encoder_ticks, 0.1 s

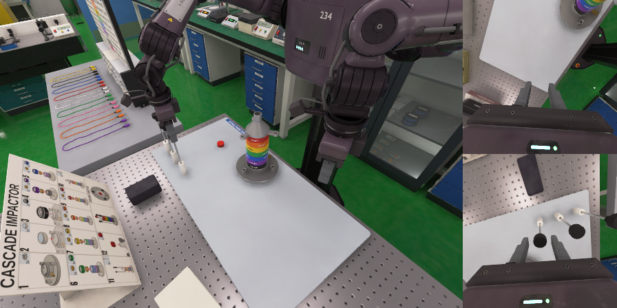R joints 114 12 -130 69 -65 34 -23, 599 -125 211, 0 0 -100, -18 -98 0, 46. L joints 144 64 -136 124 -82 20 77, 390 299 263, 0 0 -100, -91 -41 0, 35. Torso joints 762. Base. Camera 728 465 652, -36 -62 -70, -82 56 -7
3345,2186,571,2836,1306,2430,1785,46,3691,2771,506,3462,1114,2279,2927,35,762,0,0,2048

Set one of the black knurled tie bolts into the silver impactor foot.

3341,2183,570,2832,1307,2429,1785,6,3691,2771,506,3462,1114,2279,2927,35,762,0,0,2048
